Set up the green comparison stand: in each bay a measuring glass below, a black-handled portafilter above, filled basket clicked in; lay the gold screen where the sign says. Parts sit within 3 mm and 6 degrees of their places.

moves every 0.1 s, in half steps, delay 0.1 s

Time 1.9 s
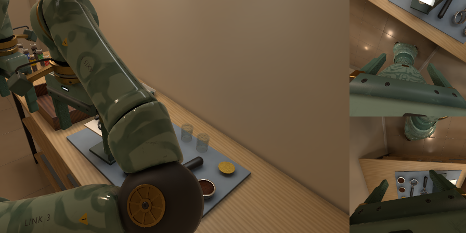C535 R460585350500600500417500556110e496562298 L406593394501600500582499443110e341541429

hold
B501501500
B503504498
B505508496
L498500501 B508513494
B511517493
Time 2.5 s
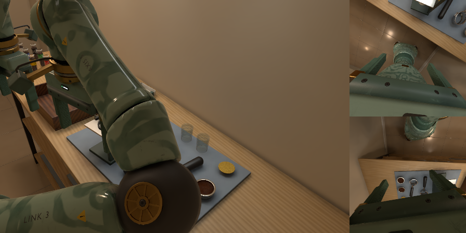C535 R459585352500600500418500557110e495562299 L405593396500600500582500443110e341541431

R498498501 B514521492
B517524490
B519527488
B521530487
B523533486
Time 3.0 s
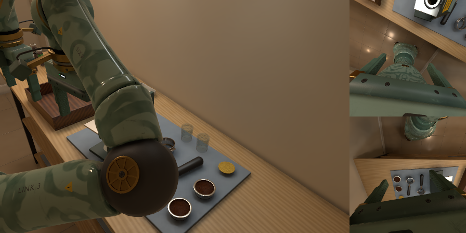C535 R455585362500600500420500560110e489562307 L403593409500600500580500440110e340541444

B525536484
B526538483
B527540483
B528541483
B529542482
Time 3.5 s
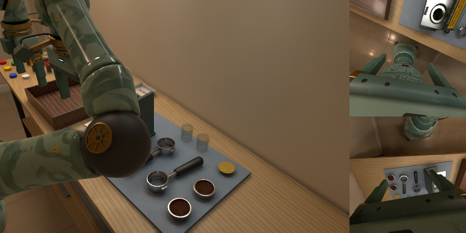C535 R449585379500600500424500565110e480562322 L399593429500600500576500435110e339541467

B529543482
B529543482
B529542482
B529541482
B528540482
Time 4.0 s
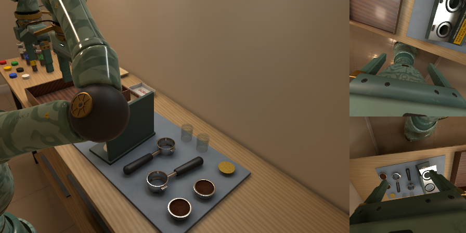C535 R443585399500600500428500570110e470562340 L397593452501600500571499430110e340541494

B527539483
B525537484
B523535486
B522532486
B520529487
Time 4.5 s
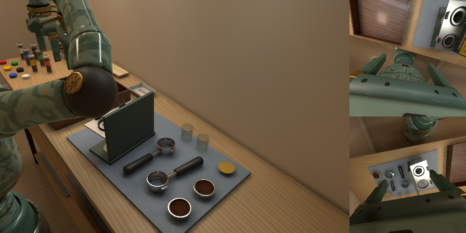C535 R439585417500600500432500574110e463562356 L396593472500600500567499426110e342541518

R500500500 B517525489
B515522491
B513519492
B510514494
B507510496
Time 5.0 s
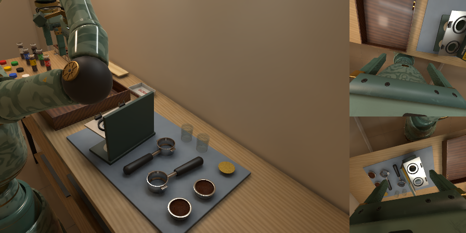C535 R437585428500600500435500576110e459562367 L397593485500600500564499423110e344541534

B504506497
L499498498
hold
hold
hold
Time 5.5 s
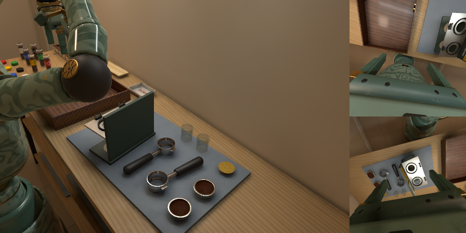C535 R437585429500600500436500577110e458562369 L397593486500600500564500423110e345541537

hold
R498498501500516500500 L496500512
R499498498500534500500e494492494 L490500527e491518522
R500500500500562500500e490486489 L484500550e477524536
R498500501500584500500 L478498571e454514537
R498498501500596500500 L475498585e435504533
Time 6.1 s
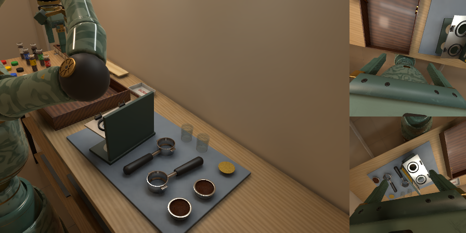C535 R437585429499600500457500590110e457561368 L396593492501600500564499423110e342544541

R497498499500602500500 L472500590e419480516
R500500500502602499500 L472500588502498499500e420476507
R499500498502602499500 L472496584e431488507
R497500499500602500500e499498498 L476498570e451504513
R505504502501598502462 L483500555501502502500e471512514
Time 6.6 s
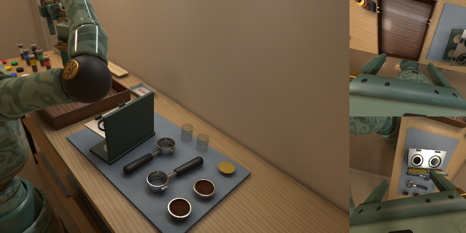C535 R437585429500600500545500589110e458563369 L389593515501600500564499423110e323542547

R537526504508574506500 L490500531e487512511
R572552506515546512500 L494500513
R589564507519530512500 L501498502
R593566510520528510500
R591566511522528507500
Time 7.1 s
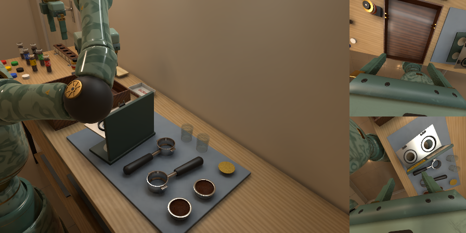C535 R450594431494599510588501548072e459573363 L386593523501600500564500423110e318545549

R593564512522528507500
R595564511524530507500
R595566511523530505500
R595566511522530503500
R593564512524528502500
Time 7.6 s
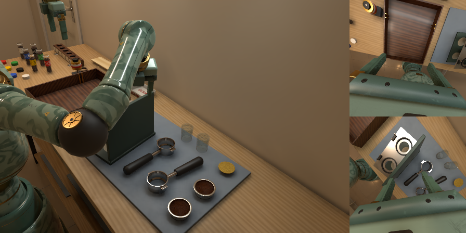C535 R474612434492595531597501522072e456585354 L386593523501600500564500423110e318544549

R595564511525528500500e493516487
R597562511525528498500e495516493
R597562511525530498500
R597564511523530498500
R597562511524530496500
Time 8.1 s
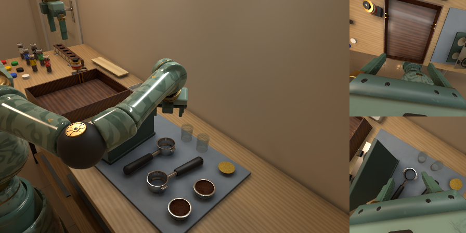C535 R500629437501586551600501496072e456591353 L386593523501600500564500423110e318544549

R595562511523528494500
R595562511523528492500
R591560511521528493500
R566552507515520495500
R537542504509512495500
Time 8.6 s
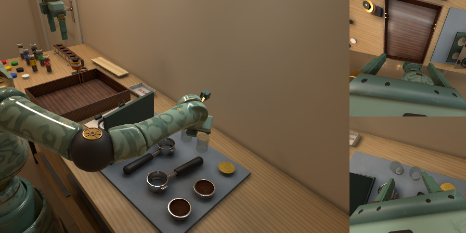C535 R525646439519574564595501470072e459599360 L386593523501600500564500423110e318544549

R516524503
R503510503503502497500
R500504500
hold
R500498500
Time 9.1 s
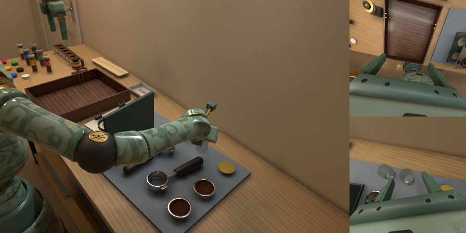C535 R530652440525571566594500465072e459603362 L386593523501600500564500423110e318544549

hold
R498498501
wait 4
R499498498
hold
hold
R498498501
hold
R499502503
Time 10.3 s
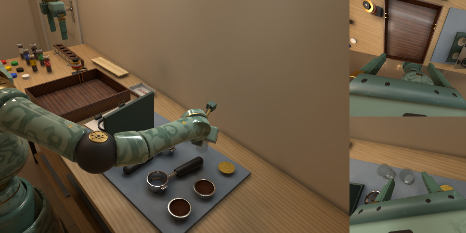C535 R530652440525571566594500465072e459603362 L386593523501600500564500423110e318544549

R498510505
R497524510
R498536513
R500542517
R502542516
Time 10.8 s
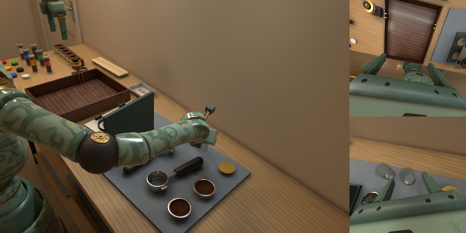C535 R530657442525571566594500465072e460605364 L386593523501600500564500423110e318544549

R502538512
R502526506
R501514504
R501504502
R500502500
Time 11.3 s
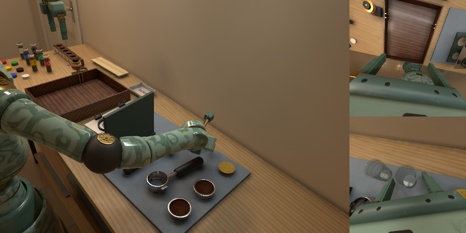C535 R531665445525571566594500465072e460609368 L386593523501600500564500423110e318544549

hold
hold
R498498501500500500461
hold
hold
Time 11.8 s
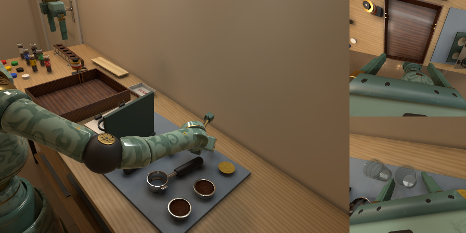C535 R531665445525571566594500465057e460609368 L386593523501600500564500423110e318544549

hold
R499496498
R500486500
R500472500
R500452500e503472490
R499438498
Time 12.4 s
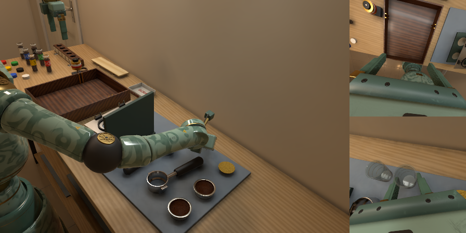C535 R531663445525571566594500465043e461608368 L386593523501600500564500423110e318544549

R500436500
R500444500
R498462501
R499480498
R500492500
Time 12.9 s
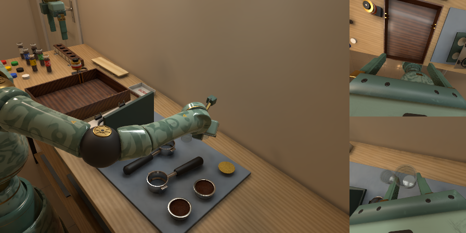C535 R531649445525571566594500465043e461601365 L386593523501600500564500423110e318544549

hold
hold
hold
R487484500500506500500 L499500509
R473468503500514500500 L499500522
R454448508500524500500 L497500541
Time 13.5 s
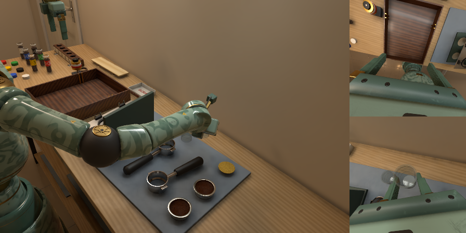C535 R530648445526571566593500463043e461601364 L386593524501600500564500423110e318545549

R438436511500532500500 L498500560
R429432514500538500500 L498500573
R426432513500540500500 L499498575
R428432512501540502500 L498500562501500502500
R427430511501540502500 L499500545
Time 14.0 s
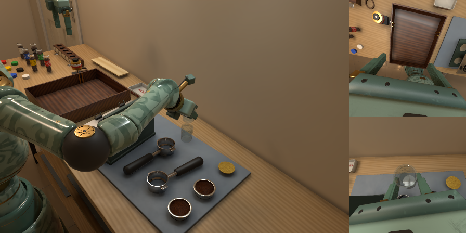C535 R514632448544571555579499438043e457594354 L386593540501600500564500423110e315549553

R426432511501540502500 L500498523
R426434511500540500500 L499498509
R425438509500542500500
R423444510501542502500 L500500500
R424458512499540503500
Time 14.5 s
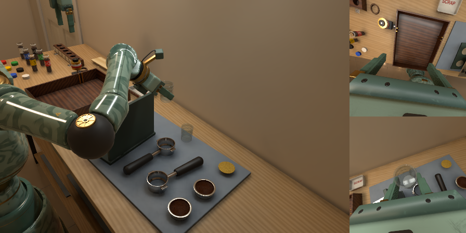C535 R495615450561570536551500414043e460588360 L386593546500600500564500423110e315550553

R422470513499540503500e523442579
R419484511499540503500e515428586
R419492509499540503500e505422592
R419502509499540503500e496422599
R420508509499540503500e486424605
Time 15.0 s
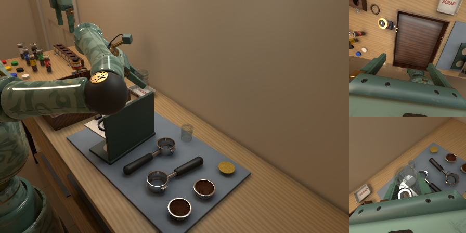C535 R475608453570570513517501401043e464573380 L386593546500600500564500423110e315550553

R420516509497540503500e479436609
R416524508497540503500e473448611
R415532506499540503500e468466613
R418534508499540503500e466480607
R416538508499540503500e464492604
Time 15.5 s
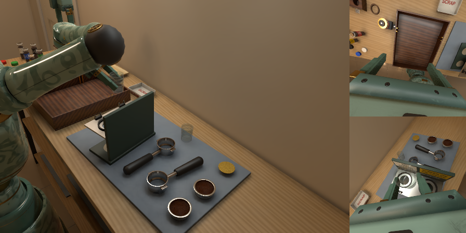C535 R454613455570570487481500402043e458558408 L386593546500600500564500423110e315550553

R416540508499540503500e462504598
R418542508501540502500e463514589
R422546506501538502500e466524580
R432556505501530502500e473538569
R446572504499524503500e481548560
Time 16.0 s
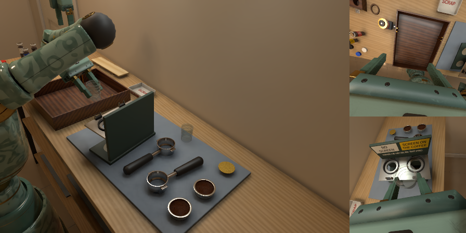C535 R433624458561570463447501415043e449559433 L386593546500600500564500423110e315550553

R468588505499516504500e489562546
R482598502501508504500e497574535
R489602500e504584524
R496594499
R498572501
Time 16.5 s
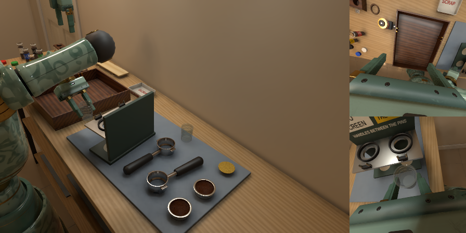C535 R425647459555571455437500422043e446576445 L386593546500600500564500423110e315550553

R498546501502500499500
R497524499
R499510498
hold
hold
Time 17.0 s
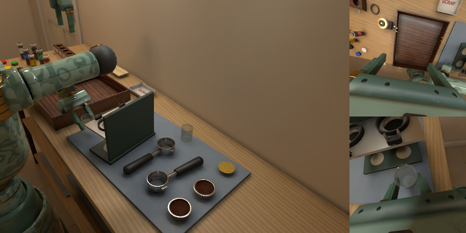C535 R425659459555571456437500422043e446586447 L386593546500600500564500423110e315550553

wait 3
L497498499
hold
hold
L499498498
hold
R501500497
R508500493
R520502485
R536506475500502500500
